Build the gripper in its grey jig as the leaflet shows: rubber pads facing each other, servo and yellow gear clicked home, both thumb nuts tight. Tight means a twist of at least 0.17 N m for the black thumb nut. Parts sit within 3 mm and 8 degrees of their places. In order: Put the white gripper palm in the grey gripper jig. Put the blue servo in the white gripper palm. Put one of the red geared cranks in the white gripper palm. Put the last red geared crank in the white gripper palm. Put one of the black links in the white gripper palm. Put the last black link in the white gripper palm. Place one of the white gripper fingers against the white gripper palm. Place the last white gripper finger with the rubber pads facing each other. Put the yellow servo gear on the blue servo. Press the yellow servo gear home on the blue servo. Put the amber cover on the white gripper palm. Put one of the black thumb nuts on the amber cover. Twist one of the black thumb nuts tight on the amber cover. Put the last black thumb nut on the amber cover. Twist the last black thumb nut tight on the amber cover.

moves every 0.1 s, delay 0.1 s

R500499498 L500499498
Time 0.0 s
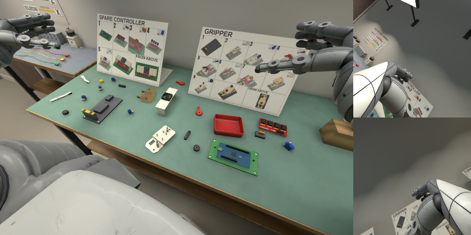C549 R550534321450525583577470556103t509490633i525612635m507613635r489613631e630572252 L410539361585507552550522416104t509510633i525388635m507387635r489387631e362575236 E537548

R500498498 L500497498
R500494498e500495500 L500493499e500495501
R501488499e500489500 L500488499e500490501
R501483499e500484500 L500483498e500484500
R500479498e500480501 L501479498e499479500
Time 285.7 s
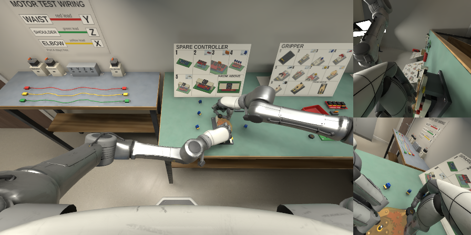C555 R555657358497600502418496558010t517532622i518569623m507547572r489545563e636582283 L554657337532559574412547501000t523452587i518446635m507453580r489457571e430626299 E500555

R500499501499464500500t500497500i500502500
R498498500499463500500i500502500
R498497499499468501500
R498497499499475501500
R499499499499485500500m500500504r500499504
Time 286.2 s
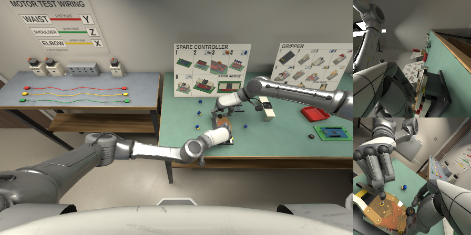C555 R555657358495600500400495496014t516529622i518572623m507547572r489545563e629576297 L554657337532559574412547501000t523452587i518446635m507453580r489457571e430626299 E500555

Rt500499500m500500506r500499506
Ri500501500m500500506r500499506
Ri499501501m500500504r500500504
hold
L500502502
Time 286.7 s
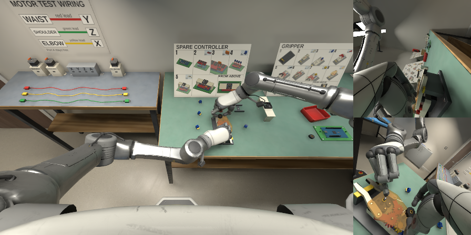C555 R555657358496600499401496487016t516528622i517573624m507547579r489544570e628576298 L554657337532559574412547501000t523452587i518446635m507453580r489457571e430626299 E500555

Rm500500501r500500501 L500498503
L500495503
L500492503i499494501
L499492508i499495501
L499494515i500501500e501492509
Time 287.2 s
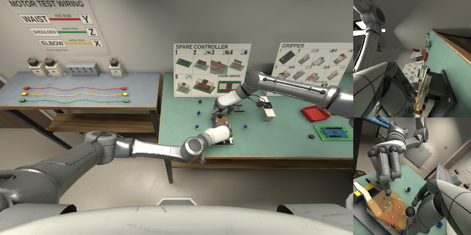C555 R554657357496600499401496487016t516528622i517573624m507547580r489544571e627576297 L554655338532560574412547500000t523452587i518446635m507453580r489457571e429625300 E500555

L499498517i500502499e502493508
L499502514e502497504
L499505507i500501500e502501499
L499506501e502503497
L498506498e501503496
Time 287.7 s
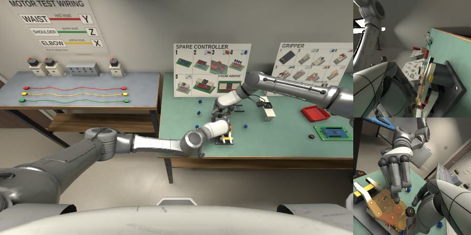C555 R555657357496600499401496487016t516528622i517573624m507547580r489544571e627576297 L554656345532560574412547500000t523452587i518448635m507453580r489457571e430623302 E500555

L498505497i500502500
L498505498i500502499
L499505498
hold
Li501504499
hold
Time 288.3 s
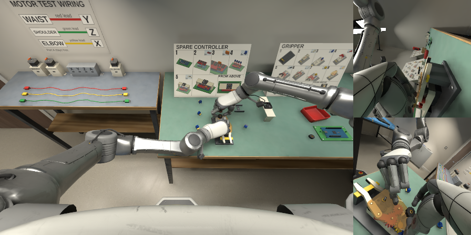C555 R555657358496600499401496487016t516528622i517573624m507547580r489544571e628576298 L554657345532559574412547500000t523452587i518446635m507453580r489457571e430624301 E500555

Li501505499
Rt500501501i500498500
R499499500500498500500t501504501i501495500 Li501507498
R500500500500496500500i501495500 Li501506498
Rt501505500i501495500 Li501507498
Rt500501499i500499499 Li501508497
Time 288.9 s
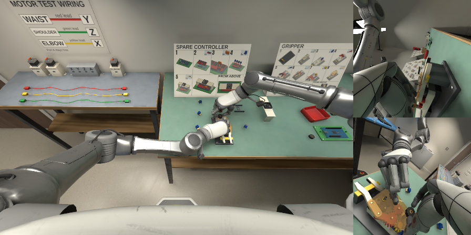C555 R555657358496600499401496485011t516531623i518570624m507547580r489544571e627577299 L554657345532559574412547500000t523452587i518445635m507453580r489457571e430624301 E500555

R499499499500501500500t501510497i502490496m500500499r500500499
R499499499500502500500t502520493i504480490m500500496r500500497 Li502509497
R500499499500504500500t503527489i505475486 L499505499i501508497
R500500498500508500500t502523491i503479489m500500496r500500497
R500501498500522499500t502523491m500500497r500500497 Li502510497
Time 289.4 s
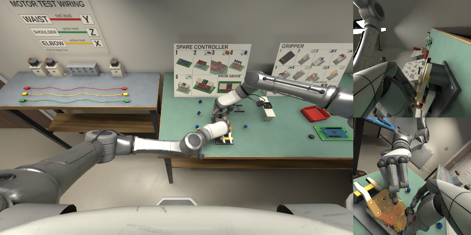C555 R555657358496600499401495488007t517534622i519567623m507547576r489544569e628576297 L554657345532559574412548501000t523452587i518446635m507453580r489457571e431624301 E500555

R501502499500536499500t502524490i504478489m500500497r500500497e517489483 Li501508498
R501501498501532500500t502525489i504478488m500500497r500500497 Li501508497
R500501498501518501500t503526489i504477488m500500497r500501497 Li502510496
R499502498500508501500t503526489i504476487m500500497r500501497
Rt503527488i503476486m500500497r500501497 Li501508497
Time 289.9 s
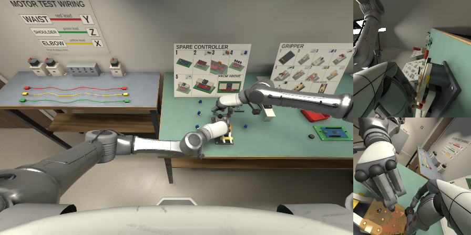C555 R555657358496600501404496529007t517534622i520567623m507547572r489544564e634572292 L554657345532559574412547501000t523452587i518447635m507453580r489457571e430624301 E500555

Rt503527488m500501497
Rt503527488r500501498
R499499499t503527488
Rt503527488i505476487m500501499r500502499
Rt503527488
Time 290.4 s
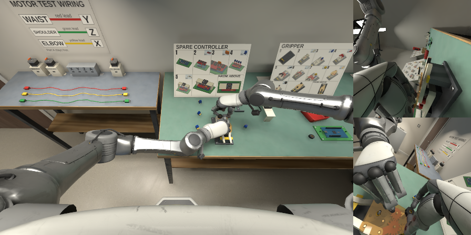C555 R555657358496600501405496531007t517534623i518567623m507548568r489546561e634573291 L554657345532559574412547501000t522452587i518448634m507453580r489457571e430624301 E500555

Rt503527488
Rt503526488i505477487
R499500499t501513496i502488495
R499501499500499499500t500500499i500499500
R499501499500497499500t500499500i500501500
R499502499500496500500t500499500
R500502499500493500500t500499500i500502500 Li501507497
R500501499500489500500t500498500i500503500 Li501506497
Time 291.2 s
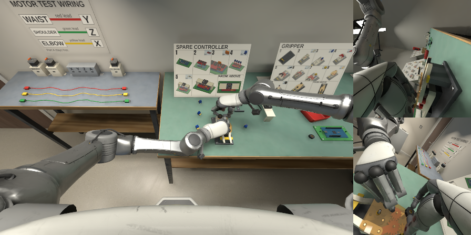C555 R555657358496600501404496528009t517532622i518567623m507549568r489547560e634573292 L554657345532559574412547501000t522452587i518448635m507453580r489457571e430624301 E500555

R499501499500486499500t499494500i499507501m500499501r500499501
R498501499499484499500t499495500i499507501m500499506r500498505 Li501505498
R499499499499487500500t500497500i499506501m500498508r500497507
R499498500i500501500m500498508r500497507 Li501504498
R499499500500498500500t500501500i500499500m500500506r500499506
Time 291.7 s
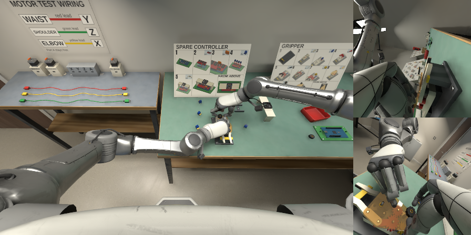C555 R555658357496600500400496506017t516527622i517575624m507547573r489545565e631574295 L554657345532559574412547501000t522452587i518448635m507453580r489457571e430624301 E500555

Ri500498500m500500504 Li501504499
R499499499m500501503 Li501503499
Rr500500501
R500500500500511499500t501504500i501497500 Li501505498
R501500500500526499500t501505500i501495500 Li501505498
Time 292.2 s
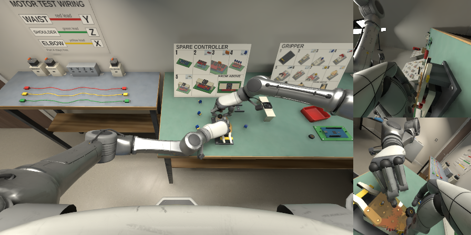C555 R555657358496600500400496504016t516528623i517574624m507547580r489544571e630574296 L554657345532559574412547500000t523452587i518446635m507453580r489457571e430624301 E500555

R500499498501528500500t501505500 Li501504498
R499498497501516501500t501506500i500495500
R499499498501506501500t500501500i500499500e502498498 Li501503499
R498500500500503501500t501510496i502489495m500500499r500500499
R498500500500503500500t502520492i504480490m500500496r500500497
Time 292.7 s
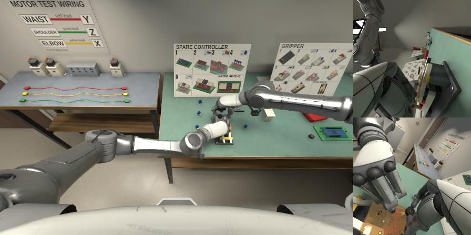C555 R555657358496600501406496535009t517533623i518570624m507547580r489544571e634572291 L554657345532559574412547500000t522452587i518447635m507453580r489457571e430624301 E500555

R499500499500505500500t503528488i505475486 Li501502499
R500500498500513500500t502525490i503480490m500500497r500500497
R499501497500524500500t502525490m500500497r500500497e505531477 Li500502499
R498502497500533500500t503525489i502479489m500500497r500500497
R498502495501528500500t503525489i496479488m500500497r500500497
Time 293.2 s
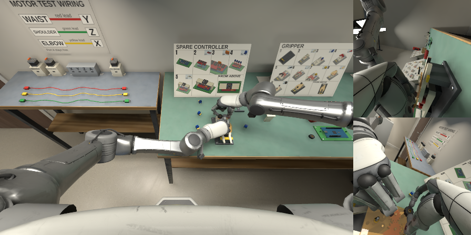C555 R555657358497600502418496558006t517535622i528566623m507547575r489544566e636582282 L554657344532559574412547500000t522452587i518447635m507453580r489457571e430624301 E500555

R497501495501517500500t503526488m500500497r500501497e497531483 Li500501499
Rt503527488i503476486m500500497r500501497e497518492
R499502500500503500500t502527488m500500497r500501497 Li500501499
Rt502527488m500500497r500501498
Rt502527488m500501498
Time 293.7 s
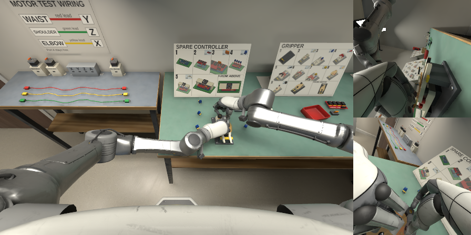C555 R555657358497600503433496574007t517534622i518567623m507547570r489545562e636589278 L554657345532559574412547500000t522452587i518446635m507453580r489457571e430624301 E500555

R499499500500500500500t501527488i505476485m500501498r500502499 Li500500499
Rt501527488
Rt500527488
Rt500527488
R499499499t499527488
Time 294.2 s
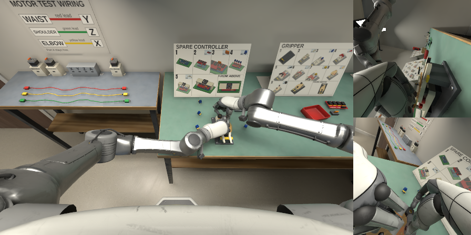C555 R555657358497600503433496574007t517534622i519567623m507548568r489547560e636589278 L554657345532559574412547500000t522452587i518446635m507453580r489457571e430624301 E500555

Rt499527488 Li500499500
Rt498527488
Rt498527488
Rt498527488
R499500499t498515495i502485493
R499501499500499499500t500501500i500498500
R499501499500498499500t500499500i500501500
R499501500500496500500
R499502500500493500500t500499500i500502500
R499501499500488500500t500499500i500502500
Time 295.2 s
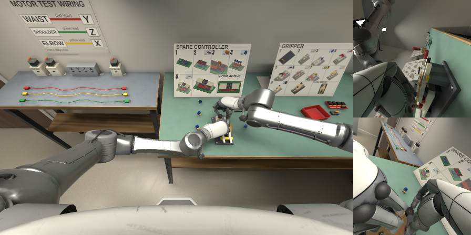C555 R555657358497600503431496572009t517532623i519567623m507548568r489547560e636588279 L554657345532559574412547500000t523452587i518445635m507453580r489457571e430624301 E500555

R499501499500481500500t499496500i499506500
R500501500499474500500t499495499i499507500m500499505r500498505
R501500501499470500500t499495499m500499506
R500498501500469500500t500498500i500501501m500500506r500499506e488476529 Li500499500
R498497500500471500500t500501500i500499500m500500507r500499506
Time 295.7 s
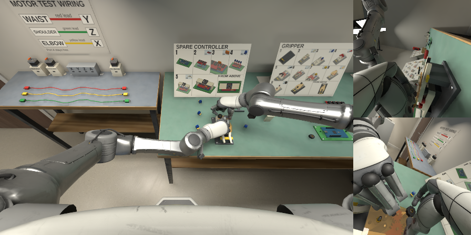C555 R555658358496600502409496542017t516527622i518575623m507547571r489545564e635574289 L554657345532559574412547500000t522452587i518446635m507453580r489457571e430624301 E500555

R498497499499475500500m500500506r500499505
R499497499499482500500m499499505r500499504
hold
hold
Rm500500501
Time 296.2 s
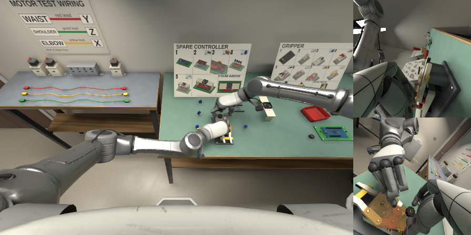C555 R555657358496600500400496506016t516528622i518574623m506547580r489544571e631573295 L554657345532559574412547500000t523452587i518445635m507453580r489457571e430624301 E500555

hold
R499500500500501500500t501502500i500498500
R499500500500503500500t501504500i500496500
R499499499500504500500t501504500
R500499499500503500500t500504500i500496500
R500499499500502500500t500504500i500496500
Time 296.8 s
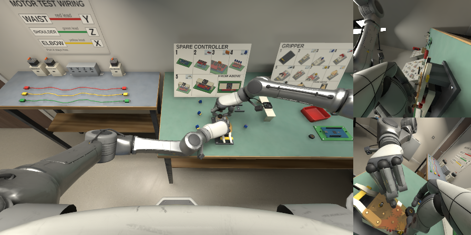C555 R555657358496600500401496510011t517532622i518571623m506547580r489544571e631573295 L554657345532559574412547500000t523452587i518445635m507453580r489457571e430624301 E500555

R499500499500502500500t501504500i501496500
R499500499500503500500t500507498i501493497m500500499r500500499
R499500499500505500500t500506498m500500497r500500497
R500501499500512499500t501506498i501494498
R500501499500524499500t500505499i500496499m500500497
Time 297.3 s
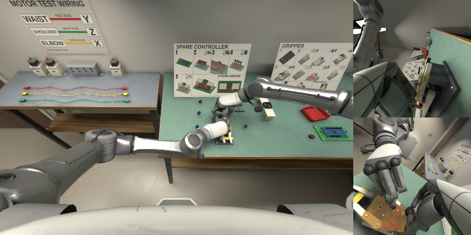C555 R555657358496600500402496517007t517534622i518568623m507547578r489544569e633572293 L554657345532559574412547500000t523452587i518445635m507453580r489457571e430624301 E500555

R500501498500533500500t500505499r500500499e512522473
R499500497501528501500t500505499e509535470
R499501497502517501500
R499502499501507500500
hold
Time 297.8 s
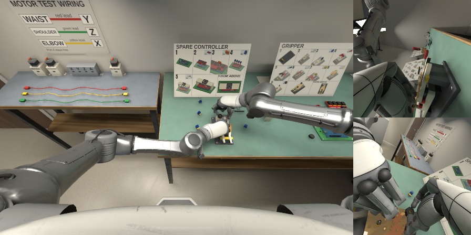C555 R555657358496600502416496555007t517534622i518568623m507547576r489544568e636581284 L554657345532559574412547500000t523452587i518445635m507453580r489457571e430624302 E500555

R499502500500501500500
hold
R500500500500500500500
hold
R499500500
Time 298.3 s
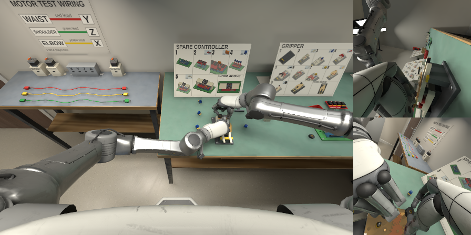C555 R555656358496600502417496556007t517534622i518567623m507547576r489544568e636581284 L554657345532559574412547500000t523452587i518445635m507453580r489457571e430624302 E500555

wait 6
R499501499t500503500i500498500
R499502499501499500500t500501500i500499500
R499502500500497500500t500499500i500501500
R499502500500494500500
R499502500500489500500t500498500i500502500
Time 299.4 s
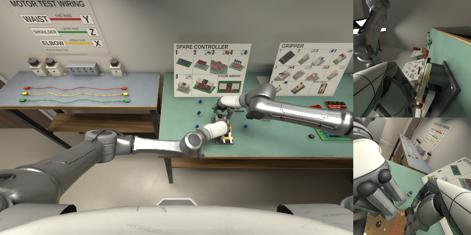C555 R555656358496600502416496554007t517534622i518567623m507547576r489544568e636580284 L554657345532559574412547500000t523452587i518445635m507453580r489457571e430624302 E500555

R500502500500484499500i500502500
R500501500500476499500t499496500i499504500
R499500500499468500500i499504500
R498499499499463500500i499503500
R497497499499462501500i500501500
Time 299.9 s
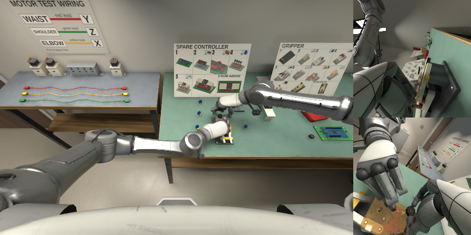C555 R555658358496600501401496515014t516529622i518573623m507547576r489544568e631574295 L554657345532559574412547500000t523452587i518445635m507453580r489457571e430624301 E500555

R498497499499466501500m500500502r500500501 Li501500500
R498498500499473500500m500500503r500500502
R499499500499484499500t500500501i500500501r500500503
Rm500501502
R499499499500499500500 Li500501499
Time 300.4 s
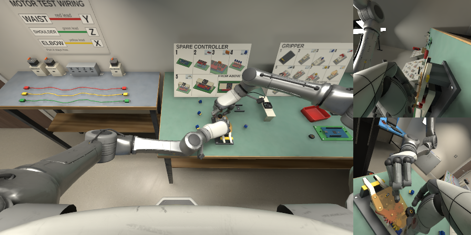C555 R555657357496600499405496470015t516529622i518573623m507546579r489544570e624577301 L554657345532559574412547500000t523452587i518445635m507453580r489457571e430624301 E500555

hold
Rm500500501
R500499500500498500500t500502500i500498500
R499500500500490500500t501505500i501495500
R499500499500482499500t501505500
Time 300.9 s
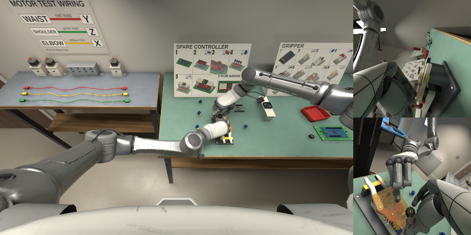C555 R555657358496600499406495466014t516529623i518573624m507547580r489544571e623578303 L554657345532559574412547500000t523452587i518445635m507453580r489457571e430624301 E500555

R499500499500486499500t501506500i501495500
Rt500505498i500495498
R500500499499501500500t501514495i502486494m500500497r500500498
R500500499500503500500t502523490i504477487r500500497
R499500499500504500500t503526489i505475486m500500496r500500497
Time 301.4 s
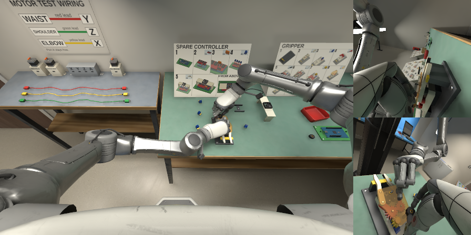C555 R555657358496600498412495454007t517534622i519568623m507547579r489544570e621578305 L554657345532559574412547500000t523452587i518445635m507453580r489457571e430624301 E500555

R500500499500508499500t502524490i503478488m500500497r500500497
R501501499500524499500t502525490m500500497r500500497e516495486
R501501498500538500500t503526489i503477487m500500497r500500497 Li500500499
R501501497500532501500t503527489m500500497r500500497
R500501497500517501500t503527488m500500497r500501497
